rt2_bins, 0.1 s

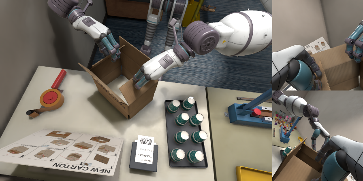R 668 -120 296, 19 43 -88, 35 81 47, 52, tips 20 21 153, 30 93 154, 6 94 154. L 735 36 286, 8 -40 -91, -89 39 -24, 9, tips 18 -44 152, 30 -73 155, 6 -74 155. Base. Camera 1032 104 784, -44 -12 -89, -33 95 3

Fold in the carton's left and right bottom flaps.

0 130 133 122 128 128 128 148 128 128 128 128 128 128 128 128 128 126 123 123 128 131 127 234 128 128 128 128 128 128 128 128 128 128 128 128
